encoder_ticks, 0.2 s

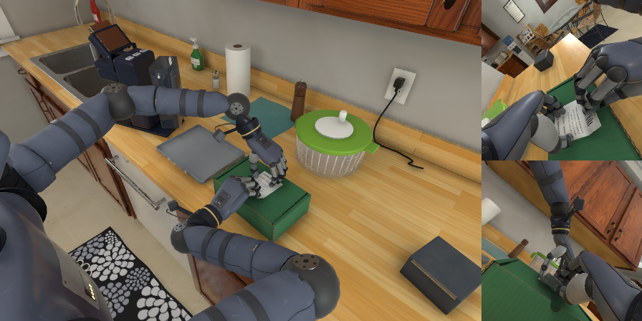R joints 84 13 -115 114 -17 -103 109, 550 29 103, 84 4 -53, 53 5 85, 0, tips 14 37 124, 21 52 125, 4 51 124, -13 54 121, -27 50 110. L joints 96 25 -99 70 121 -56 -41, 618 36 92, 1 0 -100, -21 98 0, 40, tips 15 -19 125, 21 -74 126, 4 -74 125, -13 -75 122, -27 -77 109. Torso joints 687. Base. Camera 175 -376 685, 49 57 -66, 75 -66 -1
3006,2195,739,3351,1855,875,3293,0,14,37,124,21,52,125,4,51,124,-13,54,121,-27,50,110,3140,2327,921,2844,3421,1415,1579,40,15,-19,125,21,-74,126,4,-74,125,-13,-75,122,-27,-77,109,687,0,0,2048

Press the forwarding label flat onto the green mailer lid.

3011,2197,746,3348,1861,884,3289,6,14,34,124,21,57,125,4,56,124,-13,59,121,-27,54,110,3133,2327,919,2840,3421,1417,1574,41,14,-19,125,21,-74,126,4,-75,126,-13,-75,122,-27,-77,109,687,0,0,2048
